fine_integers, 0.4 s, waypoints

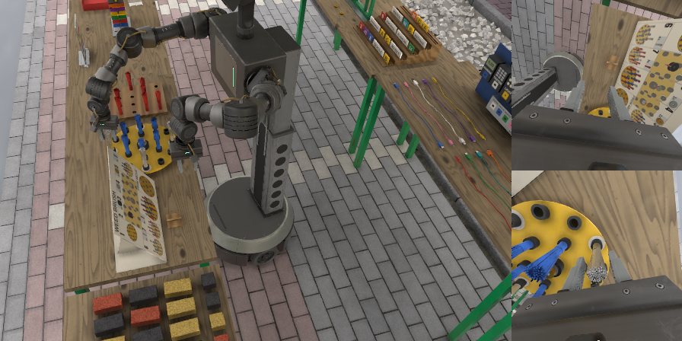R 638 -153 931, 0 0 -100, 91 -42 0, 42. L 420 320 1123, 0 0 -100, 98 -19 0, 42. Base. Camera 703 1362 2343, -31 -58 -75, -90 43 4
63777,-15312,93073,26488,16862,19,4227,42026,31957,112338,-24239,-19952,1,4184,0,0,0

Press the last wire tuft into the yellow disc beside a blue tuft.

63735,-15785,100116,26488,16861,22,4227,42014,31970,112337,-24239,-19952,-1,4184,-4,0,0
